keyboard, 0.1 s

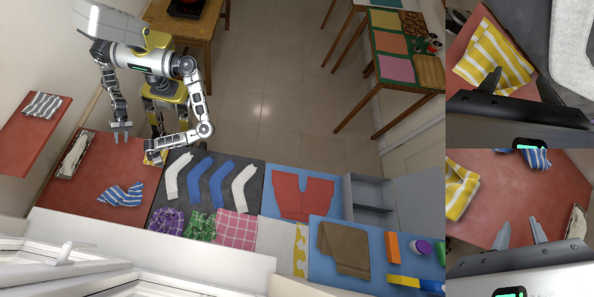R -558 1100 579, -16 77 -62, -76 -50 -42, 39. L -347 1170 487, -3 100 6, 44 7 -89, 72. Base. Camera 1980, 2 90 44, 100 -2 0

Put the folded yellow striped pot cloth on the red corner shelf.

-
